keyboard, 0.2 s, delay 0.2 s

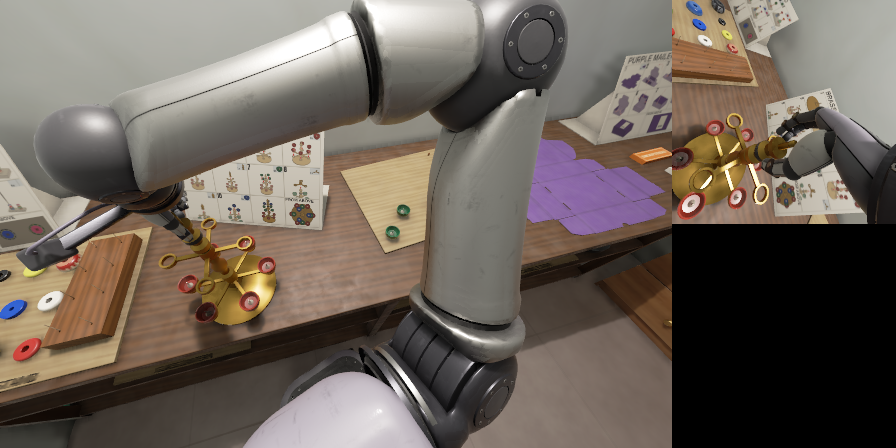R -244 284 203, 1 100 0, -68 1 74, 37, tips 12 14 104, 20 64 105, 5 64 105, -8 34 54. Base. Head -31 54. Camera 557, 0 81 59, 100 0 0

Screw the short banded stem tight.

> d1 q24 x2 thumb 0 3 0 index 0 -1 0 middle 0 -2 0
